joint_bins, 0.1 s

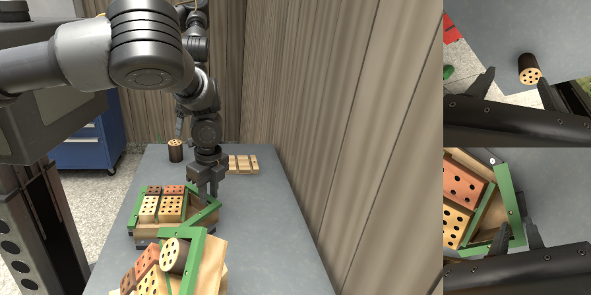R joints 105 0 -126 97 -52 11 -138, 492 -35 917, 0 2 -100, 59 81 1, 28. L joints 109 41 -120 132 -68 11 -26, 358 275 969, -20 0 -98, -39 -92 8, 76. Torso joints 769. Base. Camera 590 -610 1392, -10 87 -48, 99 12 1

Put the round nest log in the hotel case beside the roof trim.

129 128 129 129 127 129 129 158 124 125 128 125 130 137 148 176 129 128 128 128
